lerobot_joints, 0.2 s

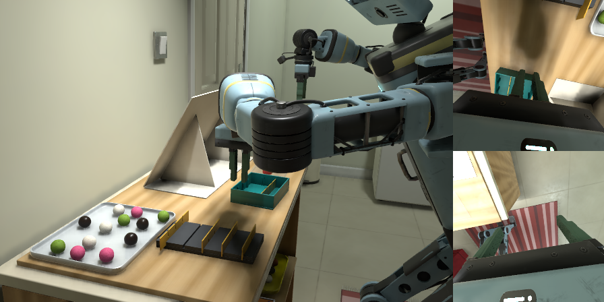R joints 148 83 -102 112 -81 104 -150, 402 -459 215, -1 -1 -100, 0 -100 1, 110. L joints 108 38 -79 109 84 -97 154, 479 156 101, 0 -1 -100, 100 -10 0, 16. Torso joints 387. Base. Camera 261 1066 423, 26 -93 -27, -96 -27 2
{"right_j1.pos": 147.6, "right_j2.pos": 83.4, "right_j3.pos": -102.5, "right_j4.pos": 112.2, "right_j5.pos": -80.7, "right_j6.pos": 104.4, "right_j7.pos": -150.4, "right_grip.pos": 100, "left_j1.pos": 108.4, "left_j2.pos": 37.9, "left_j3.pos": -78.9, "left_j4.pos": 108.6, "left_j5.pos": 84.2, "left_j6.pos": -96.7, "left_j7.pos": 154.1, "left_grip.pos": 15, "t1.pos": 386.5, "forward.pos": 0.0, "left.pos": 0.0, "turn_left.pos": 0.0}

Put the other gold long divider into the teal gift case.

{"right_j1.pos": 147.6, "right_j2.pos": 83.4, "right_j3.pos": -102.5, "right_j4.pos": 112.2, "right_j5.pos": -80.7, "right_j6.pos": 104.4, "right_j7.pos": -150.4, "right_grip.pos": 100, "left_j1.pos": 108.0, "left_j2.pos": 42.8, "left_j3.pos": -77.9, "left_j4.pos": 104.6, "left_j5.pos": 84.0, "left_j6.pos": -96.9, "left_j7.pos": 146.2, "left_grip.pos": 15, "t1.pos": 386.5, "forward.pos": 0.0, "left.pos": 0.0, "turn_left.pos": 0.0}
